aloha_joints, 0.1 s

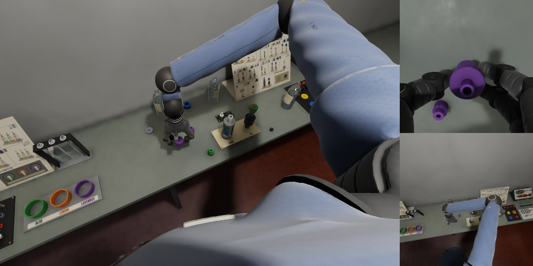R joints 84 31 -115 114 -66 -15 101, 600 -103 96, 0 0 -100, 35 94 0, 28, tips 0 -27 177, 15 24 178, -15 22 178. Torso joints 909. Base. Head -21 57. Camera 124 -30 891, 51 -19 -84, -36 -93 0
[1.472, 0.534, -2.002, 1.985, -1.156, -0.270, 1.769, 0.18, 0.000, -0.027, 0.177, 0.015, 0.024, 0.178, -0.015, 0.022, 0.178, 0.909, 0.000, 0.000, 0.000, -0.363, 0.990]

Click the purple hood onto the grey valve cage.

[1.530, 0.611, -2.017, 2.035, -1.162, -0.236, 1.699, 0.08, 0.000, -0.023, 0.176, 0.015, 0.020, 0.177, -0.015, 0.019, 0.178, 0.906, 0.000, 0.000, 0.000, -0.360, 0.989]
